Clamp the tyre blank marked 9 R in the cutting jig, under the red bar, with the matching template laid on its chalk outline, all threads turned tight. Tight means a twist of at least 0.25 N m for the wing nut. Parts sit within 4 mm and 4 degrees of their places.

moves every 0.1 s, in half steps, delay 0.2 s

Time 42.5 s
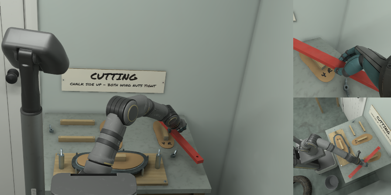C528 R548749639477587543589501546024t513522604i518558605m504559605e494675549

R409472441500438500500e493468435
R407478439498440501500
R407482439500440503500
R406486438500440503500
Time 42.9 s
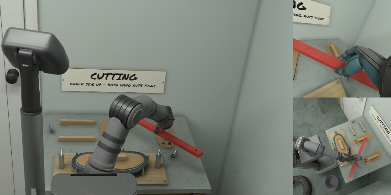C528 R533743629465588533569500572024t512522604i518558605m504559605e496666532

R403488438500438503500
R399492436498438501500
R395496434498442501500t504524492
R394500432498446501500
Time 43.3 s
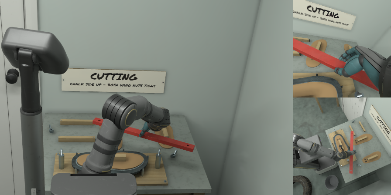C528 R513740615454588516533501594024t512522604i518558605m504559605e490662525

R399504436500454503500
R414508444500464503500
R438508460498478501500
R461506475
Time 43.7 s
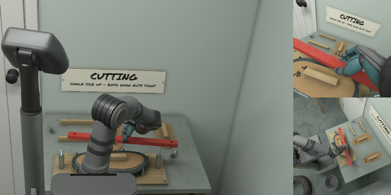C528 R496739604452588501503501600024t513521604i518558605m504559605e483660520

R483504489498496501500
hold
hold
hold
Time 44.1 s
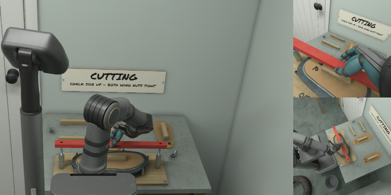C528 R485741597452588494490501599024t513521604i518558605m504559605e478659518

hold
hold
hold
hold
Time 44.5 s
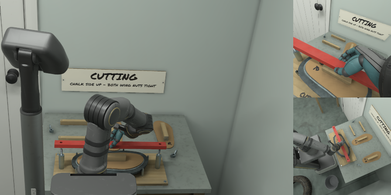C528 R485741596452587494489501599024t514521604i518558605m504559605e479659518

R501502502503500497500
R501506502505502496500
R501508502
R500508500
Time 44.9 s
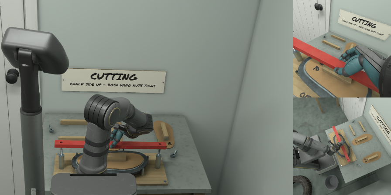C528 R485741596452587494489501599024t514521604i518558605m504559605e479659518

R500508500
R500508500
R501510502
R501510502
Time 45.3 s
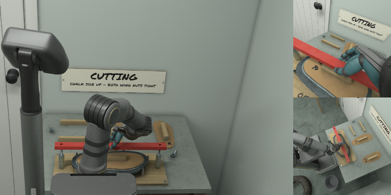C528 R485743596453588496490500600024t514521604i518558605m504559605e479659518

R501508502
hold
hold
hold
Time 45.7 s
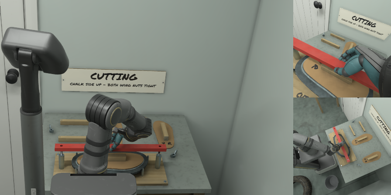C528 R485745596453588496490500600024t514521604i518558605m504559605e480659519

hold
hold
hold
R500502500
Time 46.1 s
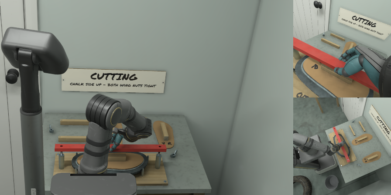C528 R485745596453588496490500600024t514521604i518558605m504559605e480659519

R500508500
R500514500
R501520502
R501524502
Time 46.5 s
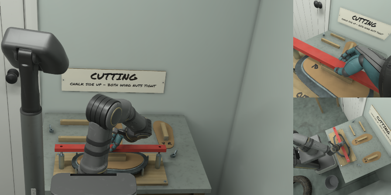C528 R485746596453588496490500600024t514521604i518558605m504559605e480659519

R500524500
R500518500502500499500
R500514500t502518494i499487496m500493497
Rt501506499i499496499m500498499
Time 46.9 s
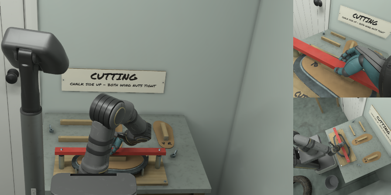C528 R485749596453588496490500600024t514521604i518558605m504559605e483660521

Rt500499500i500501500m500501500
Rt500499500m500502500
Rt500499500i501502500m500502500
R501500502t500498500i500502500m500502500
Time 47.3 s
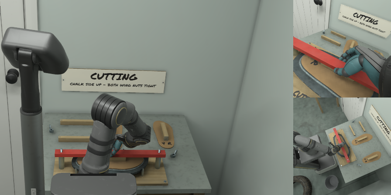C528 R485752596454588496490499600027t513519604i518559605m504560605e484660521

Rt500494500i500506500m500505500
Rt500490500i500508500m500508500
Rt500493500i500506500m500506500
hold
Ri499501500
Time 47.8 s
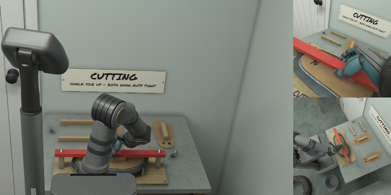C528 R485752596454588496490499600038t513514604i518565605m504565605e484660521

hold
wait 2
R501490502t499506500i500495500m500495500
R501480504
R504458517i500495500m500495500
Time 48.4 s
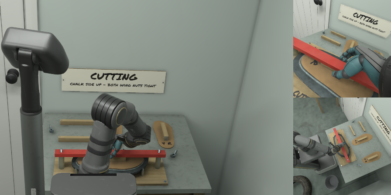C528 R485752596454588496490499600045t513510604i518568605m504568605e484660521

R509440532t500504500m500499500
R522424554499498498500t501513497i500491498m500496499
R538418573499494496500t500502500i500498500m500499500
R558424587499486490500t500498500i500501500
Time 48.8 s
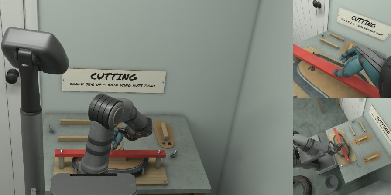C528 R486743600454589496490499600034t512517604i517562605m504563605e482659520

R577438592501478483500
R596458587505470475500
R608478579507464468500
R616498567512458464500
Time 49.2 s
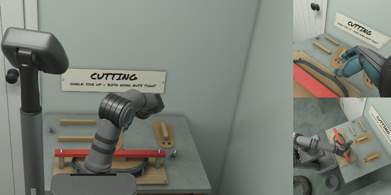C528 R497730615461592492480500598031t513518604i518562605m504562605e488662527

R618516557516456463500
R621536545519458466500
R618554532517464470500
R613572517515472477500
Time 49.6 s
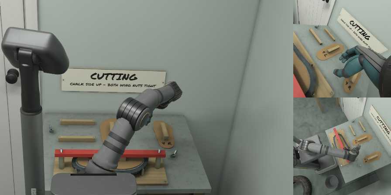C528 R519731627484598491455501589032t513517604i518562605m504562605e502672540

R604586506513480484500
R591596494509488489500
R577600485506494495500
R558592482
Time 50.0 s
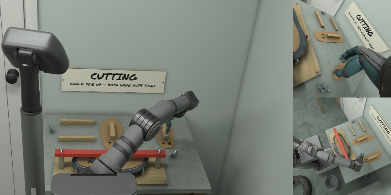C528 R540745630498600498440500580033t513517604i518562605m504562605e513687548

R543578482
R527556485
R517534489
R506516495
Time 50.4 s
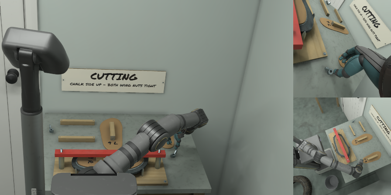C528 R550761627499600500439499579033t513517604i518562605m504562605e520698550

hold
hold
hold
hold
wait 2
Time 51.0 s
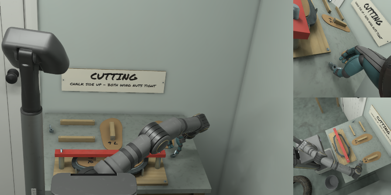C528 R552764626500600500439499579033t513517604i518562605m504562605e521700549

R500506500499498498500
R500514500t500502500i500498500m500498500
R499526498t500504500i500496500m500496500
R499534498m500496500
R499532498t500504500i500496500m500496500
R500524500t500503500i500496500m500496500
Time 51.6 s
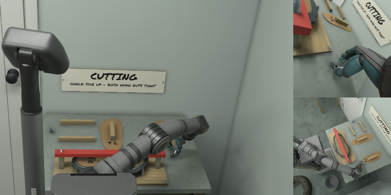C528 R552767626500600500438500579028t513519604i518560605m504559605e521701550

Rt500503500i500496500m500496500
Rt500503500i500496500m500496500
R500500500t500503500i500496500m500495500
Rt500503500i500496500
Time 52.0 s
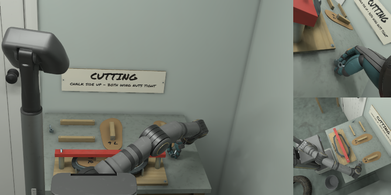C528 R552771626500600500438500579020t513523604i517555605m504555605e522703550

Rt500503500i500496500m500495500
Rt500499500i500496500m500499500
Ri500499500
Rt500506499i500498499m500499499
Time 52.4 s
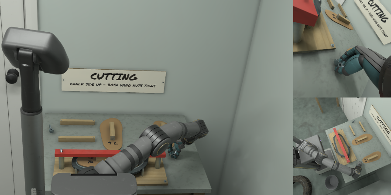C528 R552771626500600500438500579014t513524604i518551605m504551605e522703550

Rt501512497i500496498m500497498
Rt501509498i500497499m500498499
Rt500506498
Rt500507498i500496499m500497499
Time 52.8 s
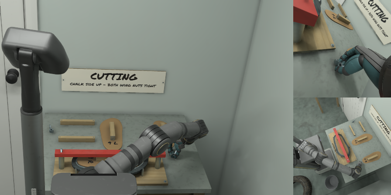C528 R552772626500600500438500579012t513526604i518550605m503551605e522703550

R498494501i500495498m500496499
R498486501t500508498
R497464497
R494442492500504500500
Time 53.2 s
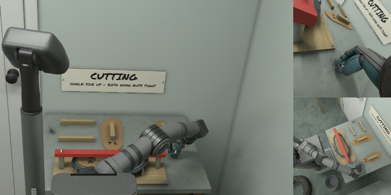C528 R552771626500600500438500579012t513526604i518550605m503551605e522703550

R486418483500510500500
R478402474500518500500
R468398459500528500500
R458404447500538500500t501510497i499494498m500496498
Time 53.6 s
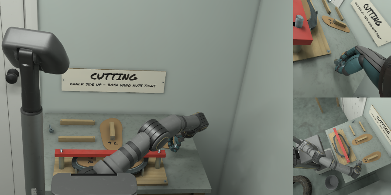C528 R550760624500600500441500581012t513526604i518550605m503550605e520696547

R448424434500548500500t501512497i499493498m501495498
R441446427498552501500
R443472425498550501500t501512496
R448492432498542501500
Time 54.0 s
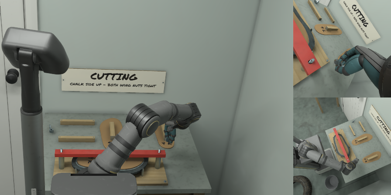C528 R543744614501600500463500593011t513526604i518550605m503550605e510675535

R462506448498528501500t501512496
R473510468498516501500
R487508485
R495504494497502500500
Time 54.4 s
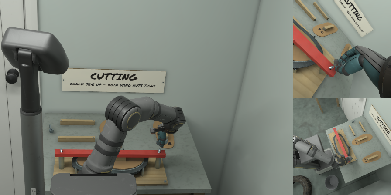C528 R534742603500600500487500599011t513526604i518550605m504550605e494663524

R500502500
hold
R501500502500500500500
hold
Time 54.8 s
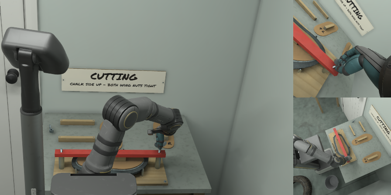C528 R533743601500600499489501599011t513526604i518550605m504550605e492662523

hold
R498502501
R498504501503500500500
R498506501506500500500
R498508501
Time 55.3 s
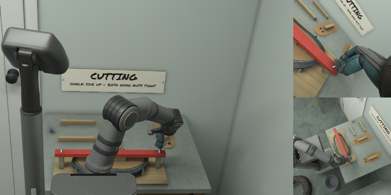C528 R533743601501600499489501599011t513526604i518550605m504550605e492662523

R500508503
R500510503
hold
R500506500
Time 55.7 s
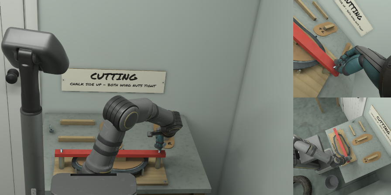C528 R533744601500600502489498599011t513526604i518550605m504550605e492662523

hold
hold
hold
Rm500494497
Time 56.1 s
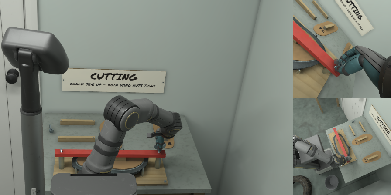C528 R533746601500600502489498599011t513526604i518550605m504550605e493662523

hold
hold
hold
hold
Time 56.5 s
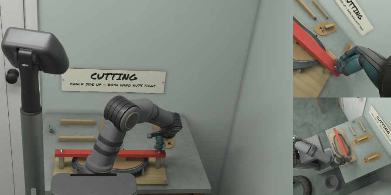C528 R533746601500600502489498599011t513526604i518550605m504550605e493662523

R498504501
R498508501
R500510500
R500508500
R501506502t501509497i500494498m500496498
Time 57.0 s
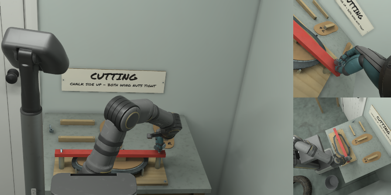C528 R533746601500600502489498599011t513526604i518550605m504550605e493662523

Rt500503499i500498499m500498499
R500502500t500499500i500501500m500501500
Rt500499500i500502500
Rt500498500i500502500m500502500
Rt500497500i500502500m500502500
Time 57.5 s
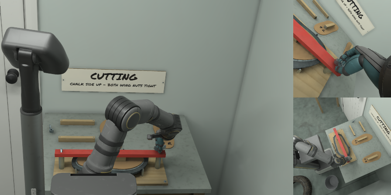C528 R533748601500600502489498599013t513525604i518551605m503551605e494663524

Rt500494500i500507500m500507500
Rt500489500i500512500m500513500
Rt500485500i500517500m500517500
Rt500487500i500514500m500514500
hold
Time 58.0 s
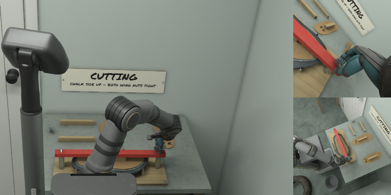C528 R533748601500600502489498599026t513520604i518558605m503558605e494663524

hold
hold
hold
hold
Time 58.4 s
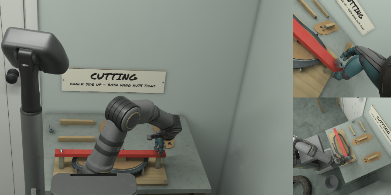C528 R533748601500600502489498599052t513507604i518571605m503572605e494663524

hold
R489492515
R478486526497500500500
R464486532
R461494535
R476498549498500501500
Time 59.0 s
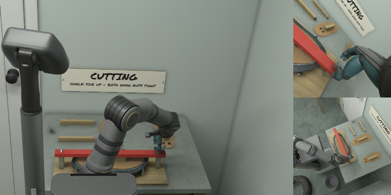C528 R530746604500600501489499599053t513507604i518571605m503572605e493663524

R497500565
R533500561t501502501
R559502539t501504501e549530527
R571500498
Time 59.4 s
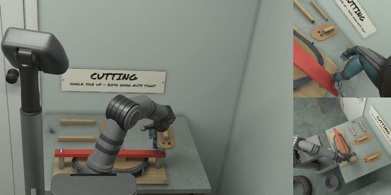C528 R527746611500600500489500599055t512504604i518571605m503572605e494664528

R562500461t498504500
R531500435t497502500
R494500427t496500500
R454500445t497498500
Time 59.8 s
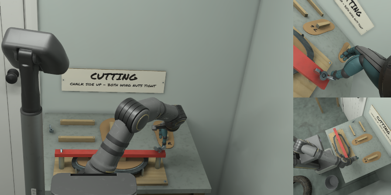C528 R538746612500600500489500599050t515509605i518571605m503572605e501668530

R431500474
R429500518t500496499
R447502552
R484502571t503498500
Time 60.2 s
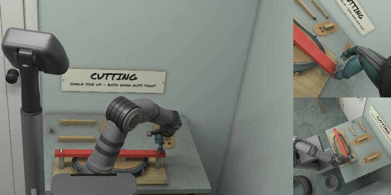C528 R531746604500600500489500599050t509509605i518571605m503572605e494663524

R521500571t504501500
R556500545t504503500
R573500512t502505500
R566500470
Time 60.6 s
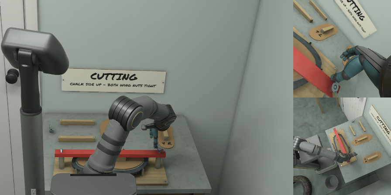C528 R527746614500600500489500599057t512502604i518571605m503572605e496665529

R544500440t497504501
R502500428
R466500435t496499500
R436500467500500500500t498497500
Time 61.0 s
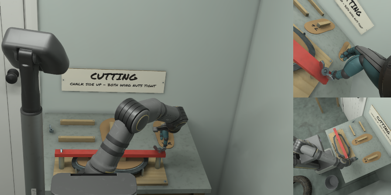C528 R538746612500600500489500599050t516509604i518571605m503572605e501667529

R426500505t499496500
R441500544t501496500
R470500570t503497500
R514502572
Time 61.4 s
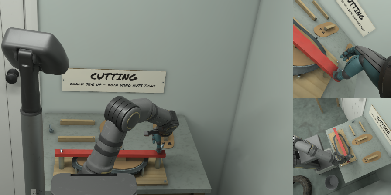C528 R528746605500600500489500599052t509507604i518571605m503572605e493663524

R548502557t504502500
R569502517t502504500
R573500481t500505500
R550500445t498504500
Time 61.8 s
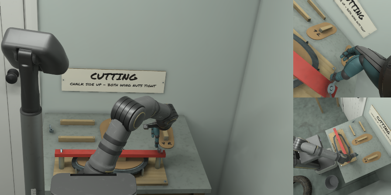C528 R531746616500600500489500599057t515503604i518571605m503572605e498666530

R518500428t496502500
R473500434t496500500
R441500455t497498500
R426500496t499497500
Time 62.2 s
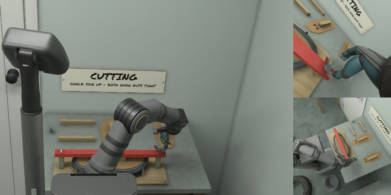C528 R538746607500600500490500599049t513510604i518571605m503572605e500666527

R433500532t501496500
R465500564
R500500575t504499501
R541500562t503502501
